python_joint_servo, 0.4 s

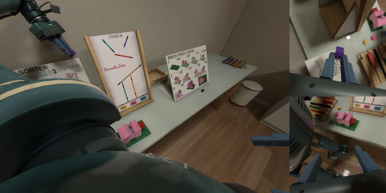R joints 73 48 -46 129 -55 80 -29, 267 -64 289, -28 67 -69, 92 39 0, 73. L joints 45 126 -52 66 -41 102 -91, 175 658 322, 29 -33 -90, -72 -69 2, 14. Torso joints 300. Base. Head 45 43. Camera 87 59 483, 52 52 -68, 71 -71 0
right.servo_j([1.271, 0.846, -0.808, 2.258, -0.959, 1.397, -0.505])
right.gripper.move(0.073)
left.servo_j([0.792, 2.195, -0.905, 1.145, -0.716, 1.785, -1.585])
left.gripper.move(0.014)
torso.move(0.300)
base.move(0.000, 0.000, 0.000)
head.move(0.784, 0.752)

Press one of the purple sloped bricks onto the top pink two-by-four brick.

left.gripper.move(0.000)
base.move(0.046, -0.038, 0.134)
